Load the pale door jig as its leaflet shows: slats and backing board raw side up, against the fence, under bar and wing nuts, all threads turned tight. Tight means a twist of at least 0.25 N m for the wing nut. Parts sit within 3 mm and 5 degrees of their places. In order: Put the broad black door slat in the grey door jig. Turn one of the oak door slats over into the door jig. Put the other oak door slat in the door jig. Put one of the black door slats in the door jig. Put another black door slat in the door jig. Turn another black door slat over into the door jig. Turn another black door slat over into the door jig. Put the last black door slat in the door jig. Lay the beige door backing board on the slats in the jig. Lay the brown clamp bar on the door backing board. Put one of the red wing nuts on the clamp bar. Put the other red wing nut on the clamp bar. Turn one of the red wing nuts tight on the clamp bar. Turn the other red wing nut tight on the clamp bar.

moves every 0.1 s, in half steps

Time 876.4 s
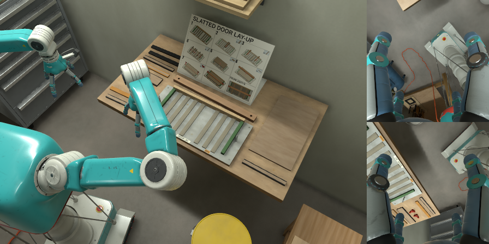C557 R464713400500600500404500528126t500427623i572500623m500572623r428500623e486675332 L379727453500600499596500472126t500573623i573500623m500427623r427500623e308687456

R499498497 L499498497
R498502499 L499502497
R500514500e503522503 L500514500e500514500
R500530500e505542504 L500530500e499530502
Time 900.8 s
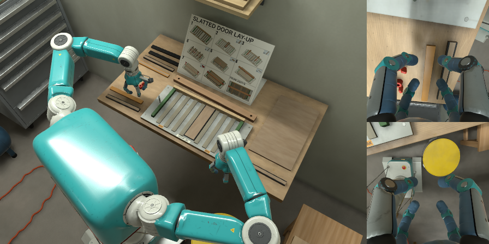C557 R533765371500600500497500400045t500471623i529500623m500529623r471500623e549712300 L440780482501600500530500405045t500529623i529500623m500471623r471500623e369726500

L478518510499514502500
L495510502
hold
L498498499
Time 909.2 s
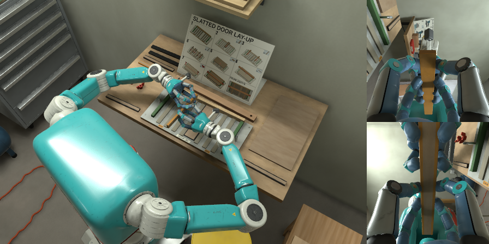C557 R494752432423500564455570445025t500481621i520500622m500520621r481500621e550758327 L504754445568500427552429548030t500522621i522500622m500478622r478500621e398770490

R500496496t500526482i462500470m500463471r536500471 Lt500503500i502500500m500498500r498500500
R500496496500500500500t500528479i460500465m500460466r539500467 L494496504
R502498496 L481496518i501500499m500499499r499500499
R504498495t500526482i462500469m500463470r537500471 L466496533502500501500
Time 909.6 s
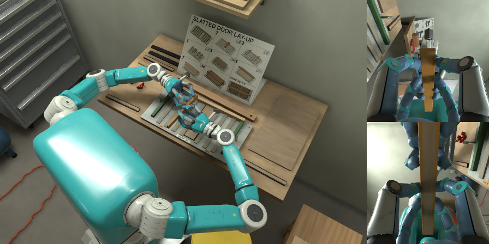C557 R495752431423500564455570445024t500482621i520500621m500520621r481500621e550758327 L503754446568500426552429548034t500525621i524500622m500477622r476500622e396770490

R515502491494500493500t500521487i468500477m500468478r531500479 L453496545508500506500t500501500i503500500m500497500r498500500
R529506488487498484500t500519489i469500480m500470481r529500482 L448494552516500513500t500503501i504500501m500496501r496500501
R541516489475496466500 L448492550531500529500t500504502i504500502m500495502r496500502
R553526492465496450500m500470480r529500481 L454492548545500543500i503500502
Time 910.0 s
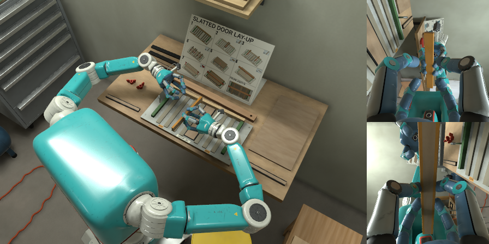C557 R500755430423517562465570437025t500481621i520500621m500520621r481500621e553748325 L492754458567518428560430539040t500527622i527500622m500473622r473500622e385760496

R561530493458496441500 L457490545553502549500t500502501i502500501r498500501
R565534495453496437500 L458492547557504550500
R562536498452496434500 L459502561557514539500t500501500i501500500
R559536499452496434500 L459512576556528528500
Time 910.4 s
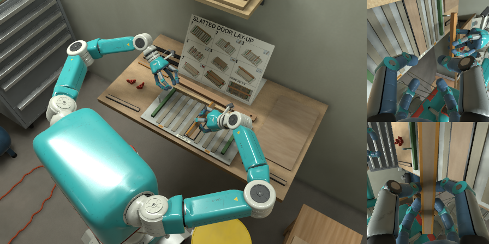C557 R512763429437561548493557418025t500481621i520500621m500520621r481500621e553724333 L483754468553561441581443513044t500529623i529500623m500471623r471500623e385736501

R559536499452496434500t500523486i466499475m500466476r533499476e471416574 L458522593550546515500r499500500
R557536498452496434500t500526482i463499470m500463470r536499471e463430582 L461530603545558506500
R554538501457496438500t500528480i460499466m500460466r539499467 L458534608543564505500
R548542501460496446500i460499465 L457536612546566504500
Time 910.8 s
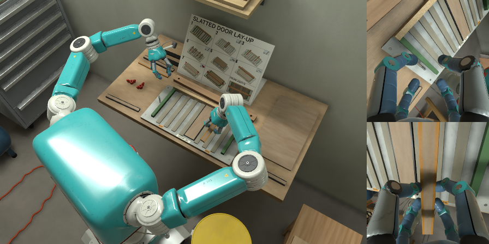C557 R528774428481597514517518403025t500481621i520500621m500520621r481500621e546710349 L473762492524586455579456457045t500529623i529500623m500471623r471500623e391731500

R531546498473496462500 L458536610546566504500m500499500
R513546499485498479500 L458536610544566504500
R505538498493498491500t500526482i462499469m500463470r536499471 L458536610544566504500
R501526498t500521487i468499477m500468478r531499479 L459538606544564504500
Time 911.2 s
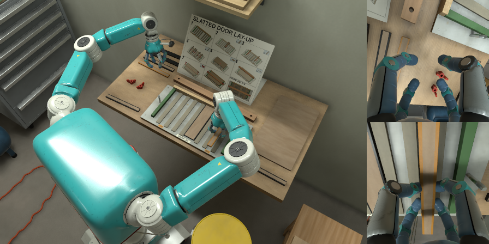C557 R533784428500600500521500402024t500481621i520500621m500520621r481500621e542711358 L463771518505598479547480414046t500529623i529500623m500470623r471500623e395729499

R496512498t500519489i470499480m500470481r529499482 L464542589538554503500
Ri470499480m500470480r529499481 L473544564528540501500
Ri469499480r529499481 L484538537515524500500
L495530513507510499500
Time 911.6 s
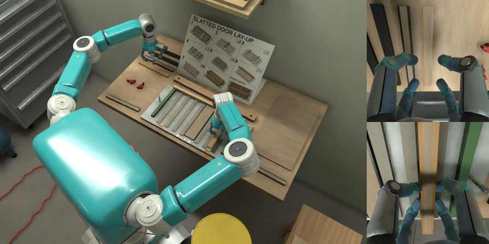C557 R533786428500600500521500402025t500481621i520500621m500520621r481500621e542712359 L457780533500600499518499402046t500529623i529500623m500470623r471500623e393731500

L499514502
hold
L499496497500500500500
hold
Ri469499479r529499481
hold
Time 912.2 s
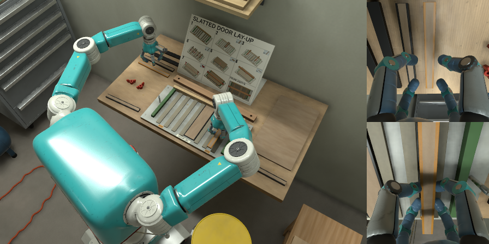C557 R533786428500600500521500402025t500481621i520500621m500520621r481500621e542712358 L457783533500600500517500401046t500529623i529500623m500470623r471500623e393732500

R499500502 L498502499
R499502506 L496512498
R500506511i469499479r529499481 L494530498
R499510513501502498500i469499479r529499481 L492546499
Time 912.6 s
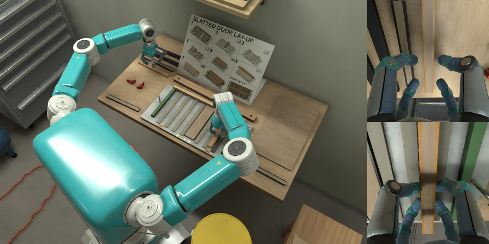C557 R533788430500600500521500402025t500481621i520500621m500520621r481500621e541713360 L456788533500600500517500401046t500529623i529500623m500470623r471500623e392734500

R501512513i469499479r529499481 L494550499500498500500
R502512510i469499479r529499481 L496544498
R503508508i469499479r529499481 L498532499
R505504509t500523486i466499475m501466475r533499476 L498520499
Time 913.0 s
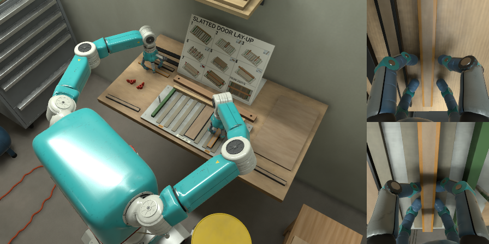C557 R533790431500600500520500402025t500481621i520500621m500520621r481500621e540716362 L456797533500600500518500402046t500529623i529500623m500470623r471500623e392739500

R506502511t500525483i463499470m500463470r536499471 L499510502
R508498512t500528480i460499465m500460465r539499466 L500504500
R508496512t500527481i460499466r539499466
Rt500528480
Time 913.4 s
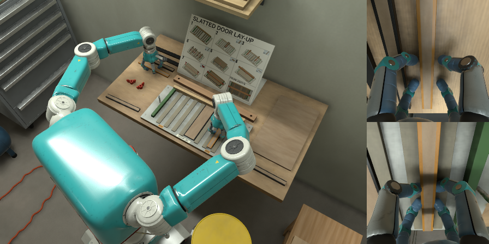C557 R534791431500600500520500402024t500482620i520500621m500520621r481500621e540716363 L456797533500600500518500402046t500529623i529500623m500470623r471500623e392739500

Lr500500501
hold
hold
Rt500515491i476500486m500476486r523500486 Lt500492500i492500500m500508500r507500500
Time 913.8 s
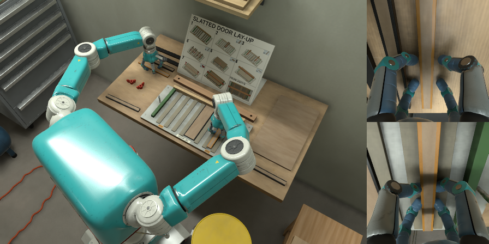C557 R534791431500600500520500402024t500482620i520500621m500520621r481500621e540716363 L456797533500600500518500402045t500529623i529500623m500470623r471500623e392739500

R506496511t500500499i499500500m500499500r501500500 L501502503t500493498i490500497m500509497r509500497
R505496509t500499500i501500500m500501500r499500500 Lt500479491i471500485m500529486r530500485
R504494506t500498500i502500500m500502500r498500500 Lt500470481i459500469m500541470r542500469
R502494501t500497500i502500499m500502499r498500499 L500494500t500469478i460500466m500540467r541500466
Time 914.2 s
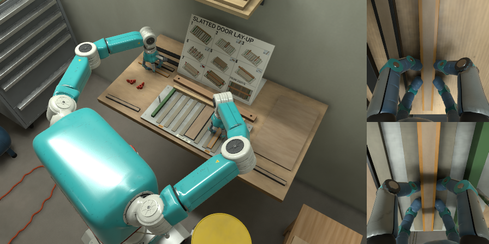C557 R534791432500600500520500402031t500479621i523500622m500524622r478500622e540716363 L456798533500600500518500402026t500520621i519500620m500480620r481500620e392739500

R500492496t500497500m500502499r498500499 L498484499t500471479i461500467m500539468r539500467
R505492493i502500500r498500500 L499460497t500472480i461500468m500538469r539500468
R508492492 L501436494502498501500
R507488494 L508428475502484501500
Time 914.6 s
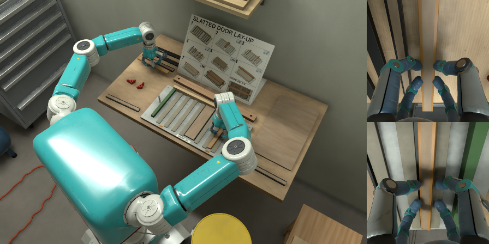C557 R535790431500600500520500402035t500476621i525500622m500525621r476500622e541715362 L456789532500600501520501402025t500519620i519500620m500481620r481500620e391736500

R504480495t500498501i502500501m500502501r497500501 L516432452500466500500
R502462490t500497502i503500501m500503501r496500501 L527448422498444499500
R499442478502502501500t500496502i503500501m500503501r496500501 L537462398498428499500e507480499
R496438444502506501500t500497501i503500501m500503501r497500501 L540472385500418500500
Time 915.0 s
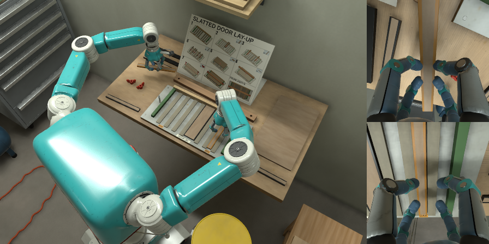C557 R536781428500600501519501402041t500473623i528500623m500528622r472500623e542711358 L463779515500600500560500420025t500519620i519500620m500481620r481500620e392731500

R493446410500510500500t500498501e523450416 L541472383500416500500
R493456384500514500500t500498500e522450396 L544472382498414499500
R491466372499516502500t500499500r499500500 L541476383498416499500
R492470366497516501500 L542490381500422500500
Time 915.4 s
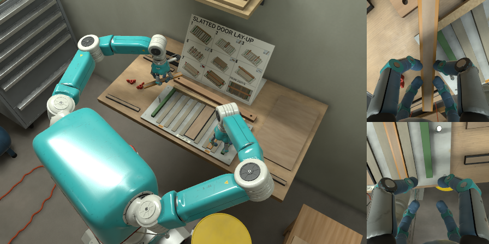C557 R534772402500600501509501400045t500471623i529500623m500529623r471500623e547701336 L472774489500600500596500470025t500519620i519500620m500481620r481500620e399728499

R491470368497516501500 L543504384500428500500
R491472372497514501500 L541516387498438499500
R492474381499514502500 L537528396498448499500
R494480411500510500500 L527540427500462500500
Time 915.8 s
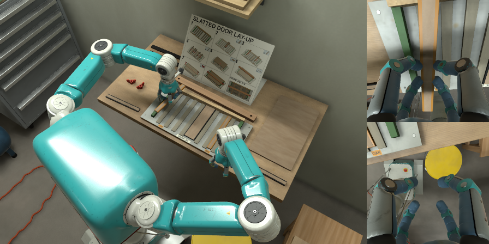C557 R533767376500600501498501400045t500471623i529500623m500529623r471500623e546699308 L481779466499600500599501513025t500519620i519500620m500481620r481500620e413730494

R495484441498506499500 L514546456500478500500
R496492472 L505538483498490499500
L500526496
L498512499
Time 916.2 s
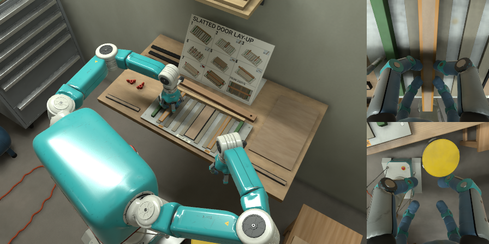C557 R533766371501600500497500400045t500471623i529500623m500529623r471500623e544699300 L482787462499600499598501520025t500519620i519500620m500481620r481500620e417735492

R498496499
hold
hold
L502502501
L503506503503498499500
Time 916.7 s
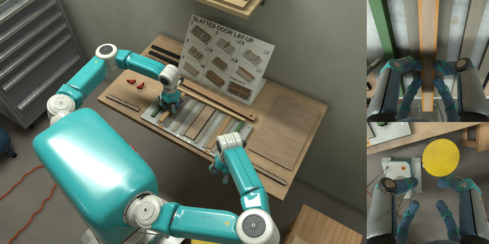C557 R533765371500600500497500400045t500471623i529500623m500529623r471500623e544699300 L482788462499600499598501520025t500519620i519500620m500481620r481500620e417736492

L505510504
L505514504
L504514506500498500500
L504510506
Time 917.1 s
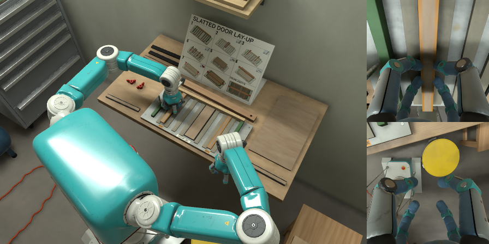C557 R533766371500600500497500400045t500471623i529500623m500529623r471500623e544699300 L483791463500600500598500521025t500519620i519500620m500481620r481500620e417737492

L504504506
L504500506
L505498509
L505498509
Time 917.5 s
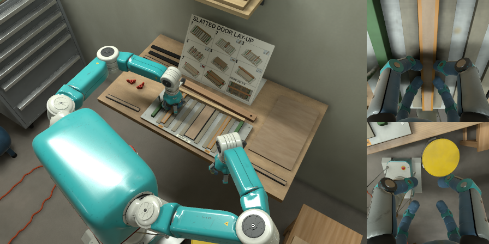C557 R533765371501600500497500400045t500471623i529500623m500529623r471500623e544699300 L484792464499600500598501521025t500519620i519500620m500480620r481500620e417738492

L505498509
hold
Lm501539468
hold
Lt500478487i468500478m501532478r532500478
Lt500492497i487500495m500512495r513500495
L502496510t500501500i500500501m500499500r499500500
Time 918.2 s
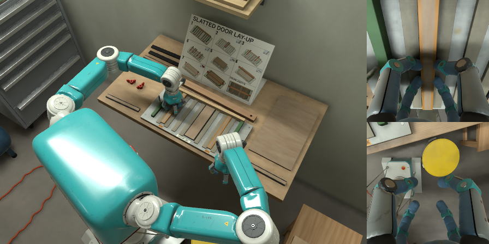C557 R533765371501600500497500400045t500471623i529500623m500529623r471500623e544699300 L484792464499600500598501521027t500520621i520500621m500479621r480500621e417738492

L503496508t500502500i502500500m500498500r499500500
L503496503t500502499i502500499m500498499r498500499
R500498500 L500494500t500501499i502500499
L496492500
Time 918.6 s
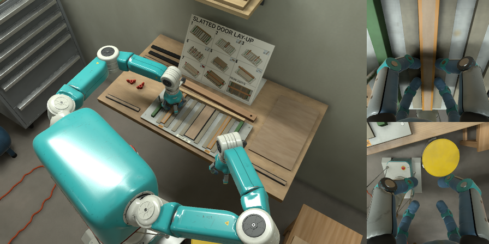C557 R533766371500600500497500400045t500471623i529500623m500529623r471500623e544699300 L484792465500600500598500521033t500523620i523500621m500476621r477500621e417738492

L492492503t500501500
R498498499500502500500 L491492505
L492490503
L492484503i499500500
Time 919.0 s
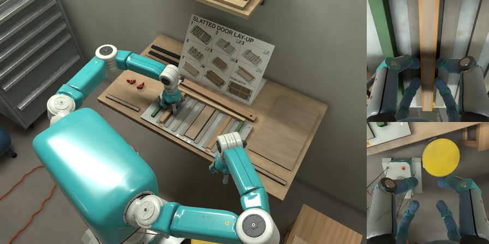C557 R533766371500600500496500400045t500471623i529500623m500529623r471500623e544699300 L483790466500600500598500521034t500524620i523500621m500476621r477500621e416737493

L492464503500504500500
L484444502500510500500t500499500
L461434505500528500500
L433438510502546501500
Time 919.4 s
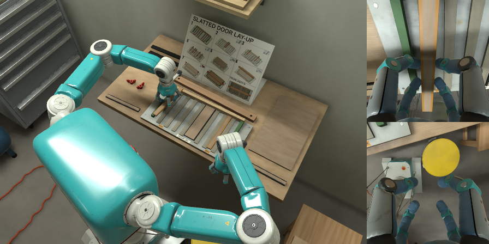C557 R533766371500600500496500400045t500471623i529500623m500529623r471500623e544699300 L477779467500600500600500506034t500524621i523500621m500476621r477500621e412732495

L406452517500564500500
L387470520500578500500m500501500
L378490522500586500500
L373506522501590503500
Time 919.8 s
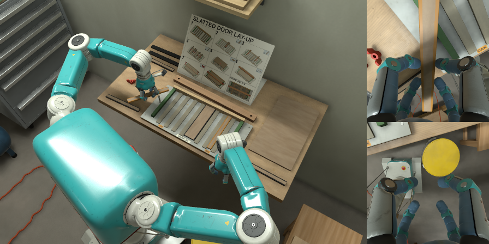C557 R533766371500600500496500400045t500471623i529500623m500529623r471500623e544699300 L456774471501600501590499457034t500524621i523500621m500476621r477500621e389728500

L370514525501592503500
L371518523499592502500i499500499r501500500
L385524521499582502500
L409526516501566503500
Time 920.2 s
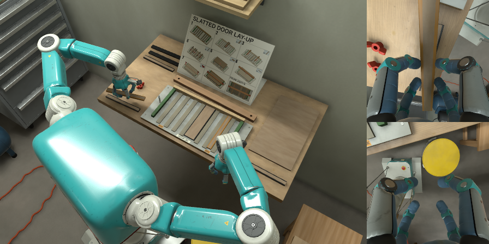C557 R533766371500600500496500400045t500471623i529500623m500529623r471500623e544699300 L426779476501600500540500408034t500524621i523500621m500476621r477500621e359725497

L443522511501542503500
L474518504500520500500
L491510501i499500500m500501500
Lt500499499
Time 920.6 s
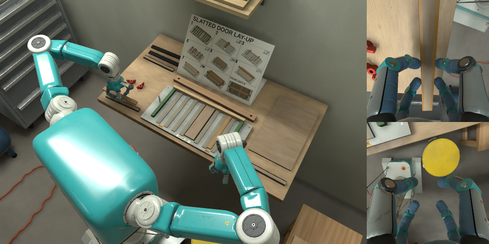C557 R533766371500600500496500400045t500471623i529500623m500529623r471500623e544699300 L421783477501600500526500403034t500524621i523500621m500476621r477500621e350722494

hold
hold
hold
hold
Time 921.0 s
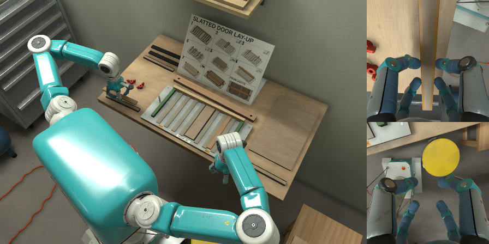C557 R533766371500600500496500400045t500471623i529500623m500529623r471500623e544699300 L421783477501600500526500404033t500523620i523500621m500476621r477500621e350723494

L517492492
L535488480499502502500
L551490472
L557494468t500499500e579526525
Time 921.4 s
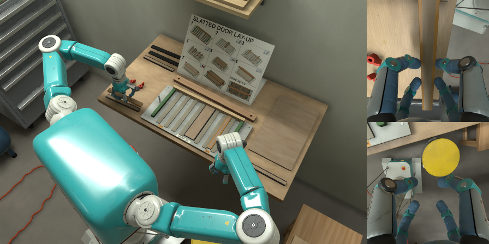C557 R533766371500600500496500400045t500471623i529500623m500529623r471500623e544699300 L429781473500600500525500403033t500523620i523500621m500476621r477500621e359726497

L541502476e559516514
Re498494499 L518508488
L504506495
Lt500498499
